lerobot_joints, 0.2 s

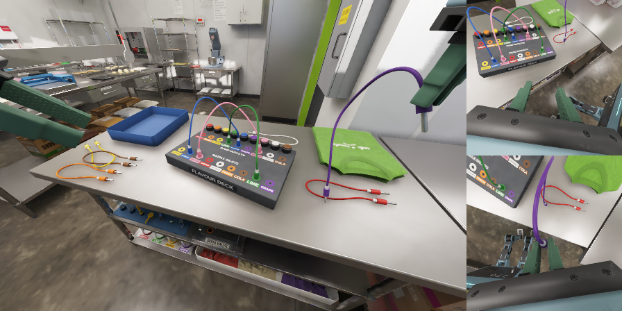R joints 165 48 -95 91 122 -114 31, 445 -286 1218, 4 2 -100, 31 -95 0, 14. L joints 142 69 -65 123 122 -77 4, 393 203 1196, 34 -61 -71, -88 -48 -1, 46. Torso joints 370. Base. Head 0 37. Camera 214 0 1286, 80 0 -60, 0 -100 0
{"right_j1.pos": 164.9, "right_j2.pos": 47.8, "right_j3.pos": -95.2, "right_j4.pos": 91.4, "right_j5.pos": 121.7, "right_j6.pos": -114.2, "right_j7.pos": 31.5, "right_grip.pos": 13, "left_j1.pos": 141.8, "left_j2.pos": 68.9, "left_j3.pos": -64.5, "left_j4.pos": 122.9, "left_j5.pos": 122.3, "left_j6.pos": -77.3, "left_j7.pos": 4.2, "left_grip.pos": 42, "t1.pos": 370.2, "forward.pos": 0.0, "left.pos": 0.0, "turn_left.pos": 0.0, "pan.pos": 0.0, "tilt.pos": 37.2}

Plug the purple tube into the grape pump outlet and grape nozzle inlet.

{"right_j1.pos": 164.4, "right_j2.pos": 45.6, "right_j3.pos": -90.5, "right_j4.pos": 91.1, "right_j5.pos": 121.4, "right_j6.pos": -111.0, "right_j7.pos": 23.0, "right_grip.pos": 0, "left_j1.pos": 141.9, "left_j2.pos": 68.9, "left_j3.pos": -64.5, "left_j4.pos": 122.8, "left_j5.pos": 122.4, "left_j6.pos": -77.4, "left_j7.pos": 4.2, "left_grip.pos": 42, "t1.pos": 369.6, "forward.pos": 0.0, "left.pos": 0.0, "turn_left.pos": 0.0, "pan.pos": -0.1, "tilt.pos": 37.2}
